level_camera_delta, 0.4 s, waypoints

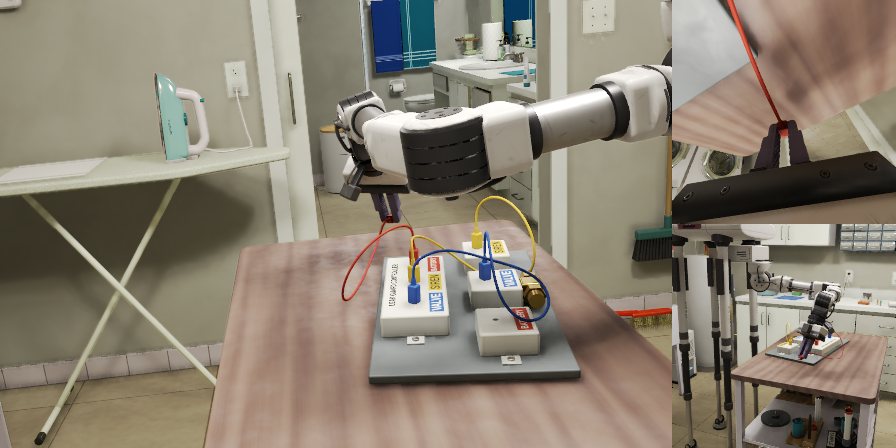R 67 350 1257, 18 87 45, -93 0 38, 12. Base. Camera 420, -2 27 96, 100 9 0

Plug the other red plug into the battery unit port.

R506390485463471509488 B500500500
